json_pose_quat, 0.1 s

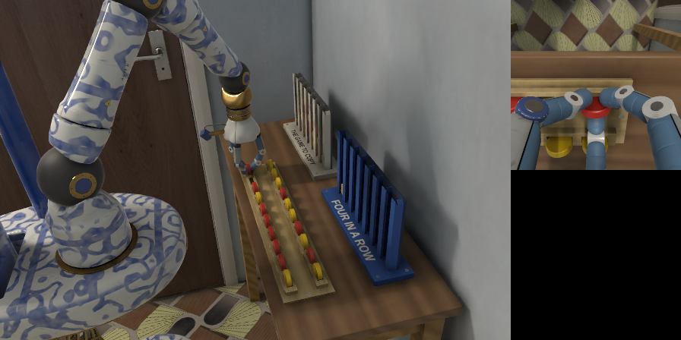R 405 260 792, 1 0 -100, 50 87 1, 11, tips 0 -13 146, 12 6 145, -13 8 146. Base. Camera 287 -728 1425, 12 83 -54, 98 -20 -9
{"arm": {"position": [0.405, 0.260, 0.792], "rotation": [0.004, 0.258, 0.966, 0.003], "gripper": 0.011, "thumb": [0.000, -0.013, 0.146], "index": [0.012, 0.006, 0.145], "middle": [-0.013, 0.008, 0.146]}, "base": [0.000, 0.000, 0.000]}

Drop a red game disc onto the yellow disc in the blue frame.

{"arm": {"position": [0.407, 0.259, 0.814], "gripper": 0.000, "thumb": [0.000, -0.007, 0.144], "index": [0.005, 0.003, 0.142], "middle": [-0.005, 0.003, 0.142]}}
